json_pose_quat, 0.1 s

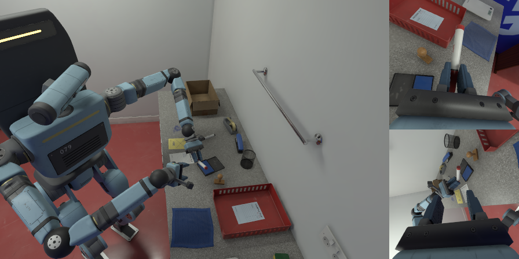R 597 204 306, 6 86 -51, 27 -50 -82, 50. L 542 407 167, 73 -41 -55, -47 -88 4, 17. Camera 1023 -359 1179, -42 62 -66, 81 59 4
{"right": {"position": [0.597, 0.204, 0.306], "rotation": [0.488, -0.862, -0.104, -0.092], "gripper": 0.050}, "left": {"position": [0.542, 0.407, 0.167], "rotation": [0.133, 0.856, -0.202, 0.456], "gripper": 0.017}}

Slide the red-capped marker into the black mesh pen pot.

{"right": {"position": [0.608, 0.229, 0.268], "rotation": [0.476, -0.876, -0.043, -0.060]}, "left": {"position": [0.550, 0.375, 0.174], "rotation": [0.162, 0.827, -0.263, 0.470], "gripper": 0.000}}
